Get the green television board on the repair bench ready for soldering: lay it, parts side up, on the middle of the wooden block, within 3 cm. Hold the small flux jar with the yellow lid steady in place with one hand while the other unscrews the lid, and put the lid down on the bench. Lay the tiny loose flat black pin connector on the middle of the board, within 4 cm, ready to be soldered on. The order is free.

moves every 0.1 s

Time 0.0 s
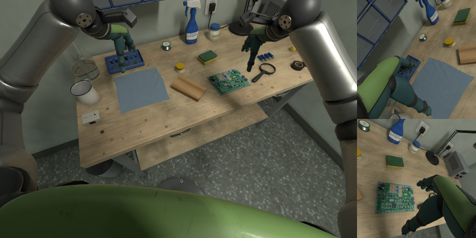C561 R566586367500600500510500599096t515488623i521606624m504606625r487607622l472604602e613577286 L453581359499600500490500400096t515512623i521394624m504394625r487393622l472396602e383572301

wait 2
Li501500500r500511501l500502501
Li502500500m501500500r500542494l502524507
Li502500500m502500500r502563467l506554496
Lr503550448l507560468
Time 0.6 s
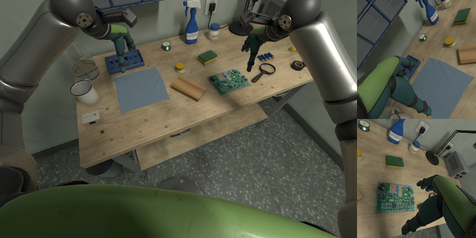C561 R566586367500600500510500599096t515488623i521606624m504606625r487607622l472604602e613577286 L453581359499600500490500400096t515512623i523395624m505394625r488439612l474425609e383572301

Ll505537455
Ll501510466
Ll500500486
Lr500499495l500499494
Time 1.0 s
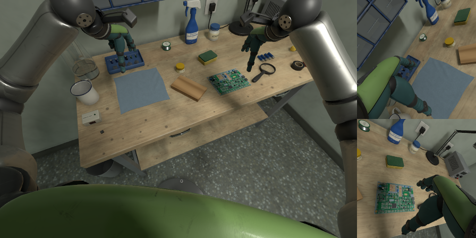C561 R566586367500600500510500599096t515488623i521606624m504606625r487607622l472604602e613577286 L453581359499600500490500400096t515512623i523394624m506394625r490461571l478462564e383572301

Rm500498500
Ri498500500m500481499r500489501l500498501 Lr500500498
Ri496500500m500456485r500458494l502476507 Lr500500499
Ri495500500m502445462r502437467l506446496
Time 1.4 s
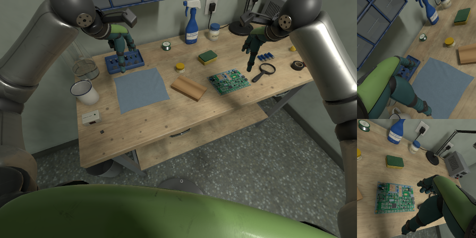C561 R566586367500600500510500599091t515488623i519605624m504583622r487589622l472597606e613577286 L453581359499600500490500400096t515512623i523394624m506394625r490460567l479461560e383572301

Rm502460457r503451448l507440468
Ri498500500m502484470l505463455
Rl501490466
Rm500499494l500500486
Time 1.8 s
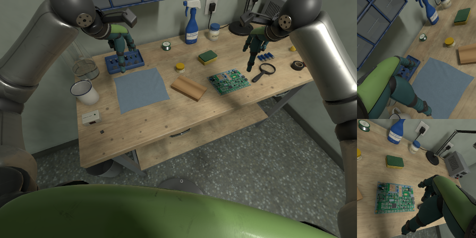C561 R566586367500600500510500599071t515488623i516605624m506544580r490540572l479538570e613577286 L453581359499600500490500400096t515512623i523394624m506394625r490460566l479461560e383572301

Rm500500495r500500495l500501494
Re504493499
Re511482497
Re514474496
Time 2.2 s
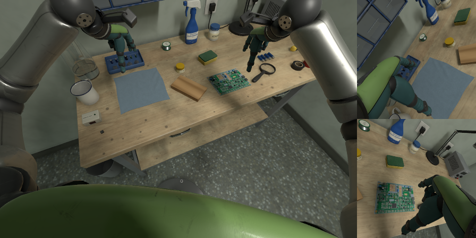C561 R566586367500600500510500599072t515488623i515606624m506544574r490540567l479539560e615573285 L453581359499600500490500400096t515512623i523394624m506394625r490460566l479461560e383572301

Re514472496
Re512472496
Re510472496
Re508473496
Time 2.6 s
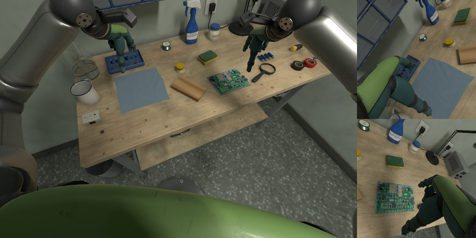C561 R566586367500600500510500599072t515488623i515606624m506544574r490540566l479539560e620561283 L453581359499600500490500400096t515512623i523394624m506394625r490460566l479461560e383572301

Re506476497
hold
hold
hold
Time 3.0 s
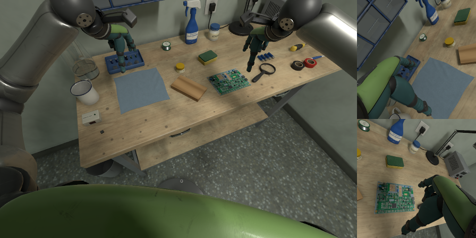C561 R566586367500600500510500599072t515488623i515606624m506544574r490540566l479539560e622555282 L453581359499600500490500400096t515512623i523394624m506394625r490460566l479461560e383572301

R492506505502503504500t500501500i500499500 L508506507500505500500t500499500i500503501m500501500
R481513511504506508500t500506502i500494502 L516512515500510500500t500494501i500510501m500507500
R473519515505509511500t500511501i500489501 L521516521500514500500t500488501i500514501m500512500
R470520516506510513500t500515501i500485501e487517511 L523517523500516500500t500486501i501512500m500512500
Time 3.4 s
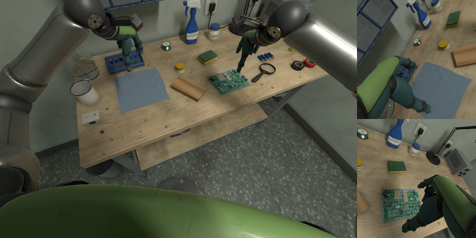C561 R558591371489599505519497598063t515494625i515599626m506544574r490540566l479539560e619560285 L459586365499600500477499403088t515506624i523405626m506401625r490460566l479461560e387575304

R468522517507511514500i500489500e485519511 L525519523500517499500t500488500i501511500m500512500
R468522517507511514500t500503500i500497500e483522511 L525518524501517499500t500488500i500511500m500512500
R467522516507511514500t501518500i501482500m500500498r500501498l500500498e481524510 L524518524501517500500t500487500i500511500m500512500
R468522517507511514500t500504500i500497500m500499500r500501500l500500499 L525518524501517500500t500489500i500504500m500511500
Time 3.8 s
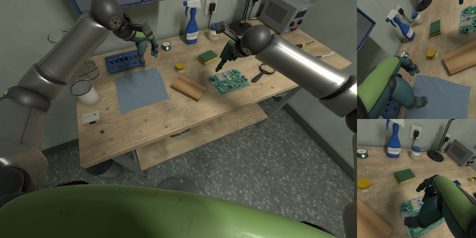C561 R543601379470594518536494593043t515507625i516585626m506544574r490540566l478539559e611569290 L470594376499600500452499412056t515489624i524419626m506417625r490460566l479461560e395579309

R468522517506510514500t500515499i500487499m500500498r500500498l500500498 L525519523500517499500t500496500i500504500m500505500
R467523517506511514500t499493499i499508499m500500501r500500501l500500501 L525519523500517499500t500497500i500503500m501504500
R467523517507511514500 L524518524501516499500l500500499
R467523516507511514500e471527506 L525518524501516499500t501489499i499506499m500506499r500499498l500500498
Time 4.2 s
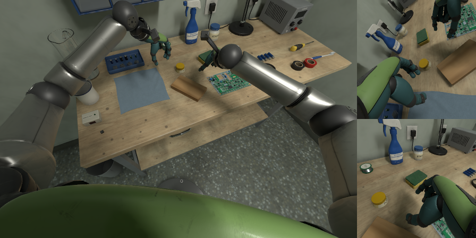C561 R530609386457585530550494586035t515512624i515581625m506544573r490540565l478539559e600581294 L479601385499600499434499425046t515484624i524423626m506423625r490460566l479461560e406581315

R467523516507511514500i500503500e468526505 L525518523501517500500t500499500i500502500m500501500r500499500l501500500
R468521516507510513500e466526504 L524518523501517500500i500499500m500499500r500500501
R472519514506509511500e468523502 L525519524500517499500l500500501
R478515510504507509500e474517501 L525518524500517499500
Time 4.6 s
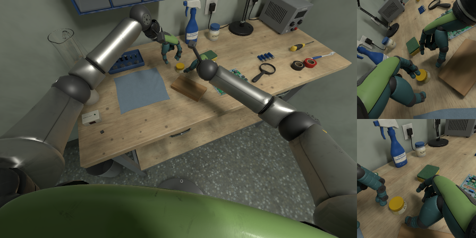C561 R514619395447570547565498576044t515506624i515587625m506544574r490541566l478539560e586592296 L491611397500600499415500447042t515482624i524424625m506424625r490460566l479461560e421581321

R488508505502504505500 L522516520501514500500t500501500
L516512515501511500500
L508506509501506500500
L502502503
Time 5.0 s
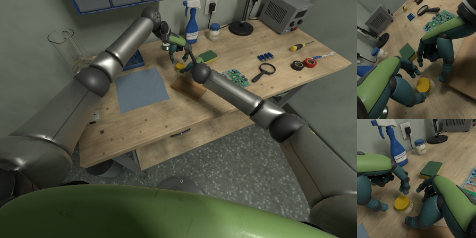C561 R511621396445567550568500574045t515506624i515587625m506544574r490541566l478539560e582594296 L498616403500600499407500462043t515482624i524424625m507424625r490460566l478461560e434578325

R500500500
hold
hold
hold
R495509507501498500500 L500500500
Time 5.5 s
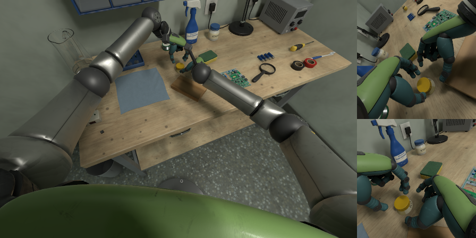C561 R511621396445567550568500574045t515506624i515587625m506544574r490541566l478539560e582594296 L498616404500600500408500462043t515482624i524424625m507424625r490460566l478461560e434578325

R489518514501495500500 L500501500
R487519515500495500500 L502508502500497500500
R488514513500497500500 L504515504500494500500
R487511511 L503517503500495500500
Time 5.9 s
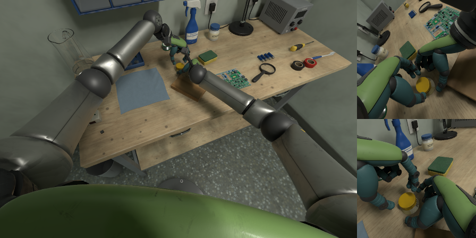C561 R506628402442567547563500578045t515506624i515587625m506544574r490541566l478539560e575595297 L499619404500600500409500458043t515482624i524424625m507424625r490460566l478461560e435579325

R488508509 L501515501
R493504506500500500500 L500509500
L501503500
hold
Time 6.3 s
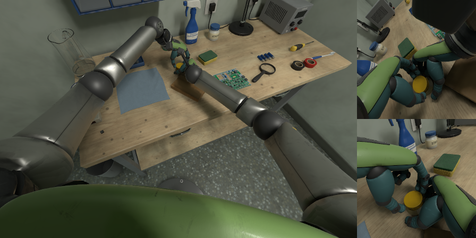C561 R503631405442567547563500578045t515506624i515587625m506544574r490541566l478539560e570595299 L500623405500600500410500456043t515482624i524424625m507424625r490460566l478461560e436581324

L500500500
Rt500504500i500496500 Lt500497500i500503500m500503500
Rt500506500i500494500 Lt500495500i500505500m500505500
Rt500506500i500494500 Lt500495500i500505500m500505500
Rt500505500i500495500 Lt500495500i500505500m500505500
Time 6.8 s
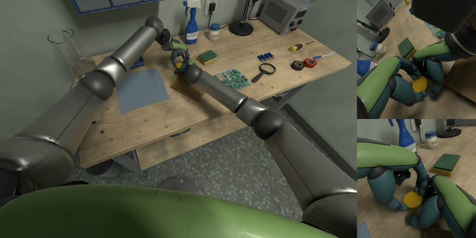C561 R503631405442567547563500578037t515511624i515582625m506544574r490541566l478539560e570595299 L500624405500600500410500456035t515478624i524429625m506428625r490460566l478461560e436581324

Rt500504500i500495500 Lt500496500i500505500m500505500
Rt500504500i500495500 Lt500496500i500505500m500505500
Rt500503500i500495500 Lt500496500i500505500m500505500
Rt500504500i500495500 Lt500495500i500505500m500505500
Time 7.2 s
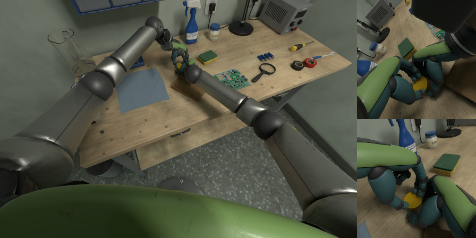C561 R503631405442567547563500578030t515515624i515576625m506544574r490541566l478539560e570595299 L500623405500600500410500456024t515474625i524435625m506434625r490460566l478461560e436581324

Rt501506500i501494500 Lt500495500i500505500m500505500
Rt502523496i503478495m500500498r500500498l501500498 Lt500495500i500505500m500505500
Rt504538488i505463486m500500497r500500497 Lt500501500i500505500m500505500
Rt504542484i505458482m500500497l501501497 Li500505500m500505500
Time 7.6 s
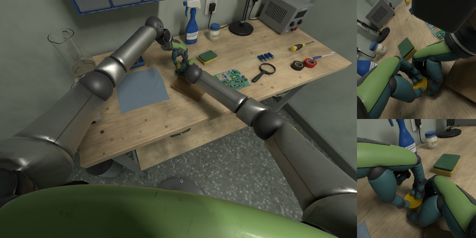C561 R503631405442567547563500578025t515519624i516574625m506544572r490541564l479539558e571595299 L500623405500600500410500456014t515470625i524441626m506441625r490460566l478461560e436581324

Rt504543483i506457481m500500497r500500497 Li500506500m500505500
Rt504543483m500500497r500500497l501500498 Li500506500m500505500
Rm500500497r500500497l500500498 Li500506500m500505500
Rm500500497r500500497l500500498 Lt500492499i499503499m500502499r500500499
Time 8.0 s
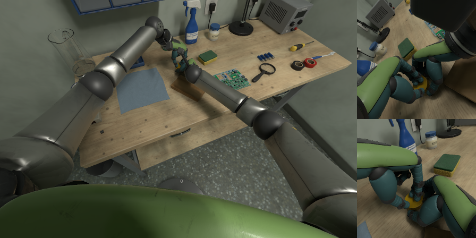C561 R503630405442567547563500578023t515521624i515574625m506544569r490540561l479540556e570595299 L500623405500600500410500456010t515472625i524447626m506446625r490460566l478461560e436581324

Lt502477493i498509495m499508495r500500497l500500498
Rm500500497r500501497l500501498 Lt504463484i496516491m498515491l501500497
Lt505462478i495518489m498518489r500500497
Rm500500497l500501498 Lt500504503i502498501m500497503r500500502l500500502
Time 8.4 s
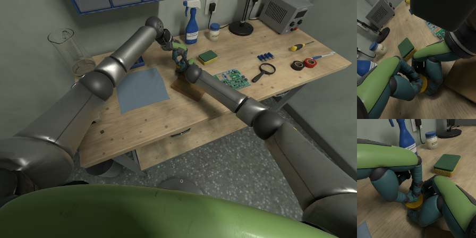C561 R503630405442567547563500578023t515521624i515574625m506544565r491541558l479541553e570595299 L500623405500600500410500456000t515458621i521451624m506454622r490460564l479461557e436581324

Rm500501498r499501498l500501498 Lt499505503i503498501m500495504
Lt499503502l500500502
Lt499498501
L500499500t499503500i500494500m500493500
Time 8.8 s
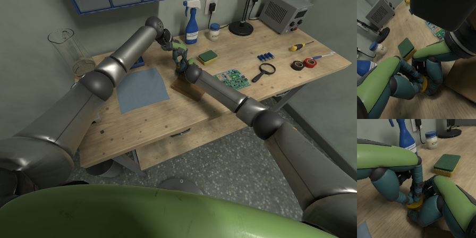C561 R503630405442567547563500578023t515521624i515574625m506545563r490542556l478542551e570595299 L500623405500600500410500456000t515460624i524449625m506450625r490460566l479461560e436581324

L500496500t500509500i500489500m500488500
L501493500t500514500i500484500m500484500
L501494500t500516500i500483500m500483500
Lt500515500i500485500m500486500
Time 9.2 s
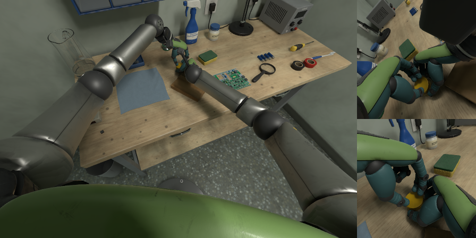C561 R503630405442567547563500578024t515521624i515574625m506545563r490542556l478542551e570595299 L500621405500600500410500456026t515473624i524433625m506432625r490460566l479461560e436580325

L500500500i500491500
hold
hold
Li500498500
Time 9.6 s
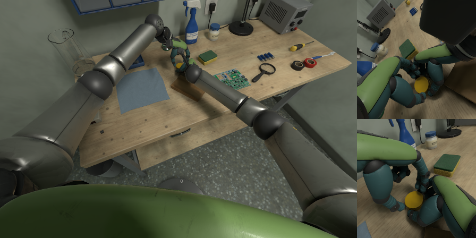C561 R503630405442567547563500578024t515521624i515574625m506545563r490542556l478542551e571595299 L500621405500600500410500456044t515483624i524425625m506424625r490460566l479461560e436580325

hold
L500501500
L500503500i500497500
L500506500
L501508500
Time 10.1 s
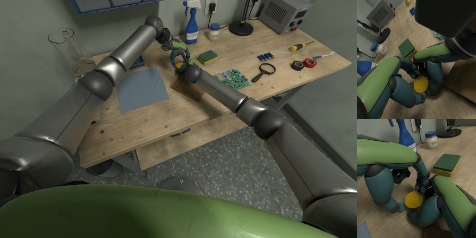C561 R503630405442567547563500578024t516521624i515574625m506545563r490542556l478542551e571595299 L500623405500600500410501456044t515483624i524424625m506424625r490460566l479461560e436581324

L501508500i500498501
L501506500
Li500497501
Rt503541484i507456481r500501500
Li501496500m500499500
Lt500497500i501503500m500502500
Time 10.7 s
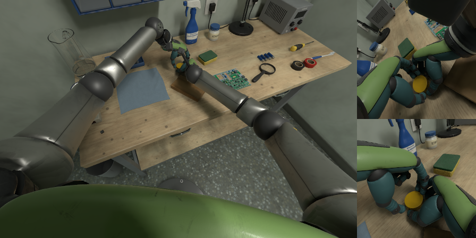C561 R503630405442566547563500578024t516521624i515574625m506545563r490543556l478542551e571595299 L500624405501600501410501456043t515483624i523425626m506424625r490460566l479461560e436581324

Lt500495500i501506499m500505500
Li500506500
Lt500496500i500505500m501500500
Lt500496500i500505500
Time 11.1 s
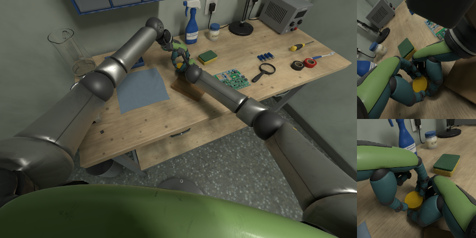C561 R503630405442567547563500578024t516521624i515574625m506545563r490543556l478542551e571595299 L500624405501600501410501456034t515478624i524431626m506427625r490460566l479461560e436581324

Li500503500m500499500
Lt500496500i500501499m500499500
Lt500496500
hold
Lt500496500i499500500
Lt500496500
Lt500496500
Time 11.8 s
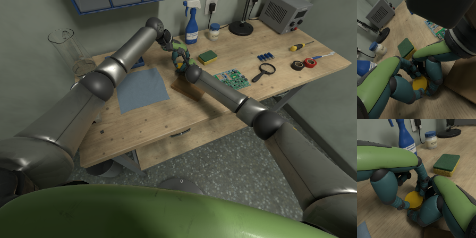C561 R503630405442567547563500578024t516521624i515574625m506545563r490543556l478542551e571595299 L500624405500600501410501456029t515472624i524430625m506426625r490460566l479461560e436581324

Lt500496500
Rt502541483 Lt500496500
Lt500495500
Lt500495500i500501500
Lt500498499
Lt502483494i499509498m500508498r500500499l500500499
Lt504467486i498517495m500516495r500500497l500500497
Lt506456477i497523492m499522492l501500497
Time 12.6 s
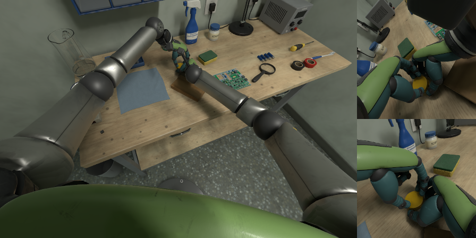C561 R503630405442567547563500578023t515521624i515574625m506545563r490543556l478542551e571595299 L500624405500600500410500456027t515470625i524430626m506426625r490460564l479461558e436581324

Lr500500497
Lr500500497l501499497
Li498523492
Lr500500497l500500498
Lr500500497l500500498
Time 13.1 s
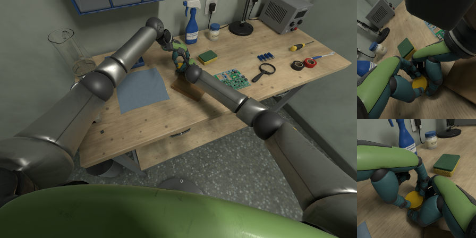C561 R503630405442567547563500578023t515521624i515574625m506545563r490543556l478542551e571595299 L500624405500600500410501456027t514470625i523430626m505426625r491460560l479460554e436581324

L499503500
L499508500
L500514500r499499498l500499499
L500519500
